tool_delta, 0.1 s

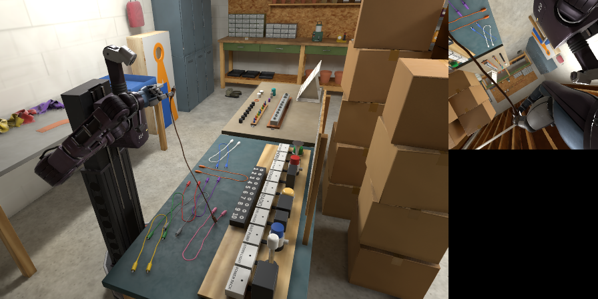R -192 295 896, 91 -16 38, -34 26 91, 2, tips 12 27 105, 13 47 106, 5 38 53, -8 35 47, -18 35 43. Base. Camera 838, -1 50 87, 100 2 0

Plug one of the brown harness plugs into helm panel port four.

R477494504500500500498t502518494i504481492m500499501r500500500l500500500
